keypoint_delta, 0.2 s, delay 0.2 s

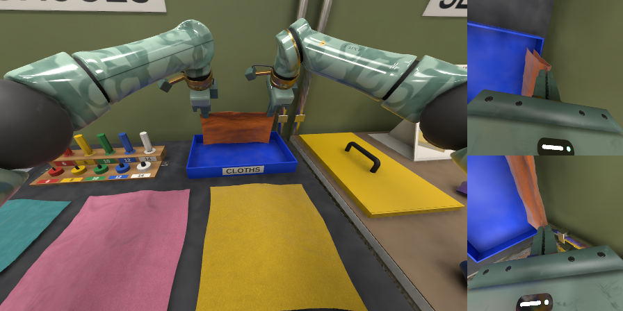R 123 185 510, -3 87 49, -8 -50 86, 2. L -92 183 493, -5 86 50, -8 -50 86, 2. Base. Head -6 36. Camera 318, 0 58 81, 100 0 0

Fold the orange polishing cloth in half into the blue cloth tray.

R501519481501499504502503496 L499518482500503497499498504 B500500500
